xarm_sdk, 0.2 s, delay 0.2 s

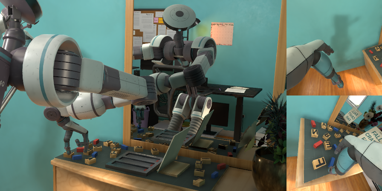R 599 -17 61, 1 0 -100, 66 -75 1, 40, tips 21 17 153, 21 99 155, 8 54 93. L 703 304 485, 0 0 -100, -100 0 0, 119, tips 22 14 152, 30 -130 154, 6 -130 154. Camera -969 -748 649, 95 24 -17, 25 -97 3
right.set_servo_cartesian([599.2, -16.7, 61.0, 179.6, -0.5, 41.3])
right.set_gripper_position(284)
right.move_thumb(21.3, 16.6, 153.3)
right.move_index(21.5, 99.0, 154.6)
right.move_middle(8.4, 54.4, 92.8)
left.set_servo_cartesian([702.7, 304.0, 484.8, 179.9, -0.1, -90.1])
left.set_gripper_position(850)
left.move_thumb(21.6, 13.6, 151.9)
left.move_index(29.9, -129.7, 153.6)
left.move_middle(5.8, -130.2, 154.5)

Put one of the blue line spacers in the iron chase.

right.set_servo_cartesian([595.8, -17.1, 47.4, 180.0, 0.1, 41.3])
right.set_gripper_position(283)
right.move_thumb(21.4, 16.8, 153.3)
right.move_index(21.4, 99.3, 154.6)
right.move_middle(8.4, 54.7, 93.4)
left.set_servo_cartesian([702.3, 303.6, 485.1, 179.9, -0.1, -90.1])
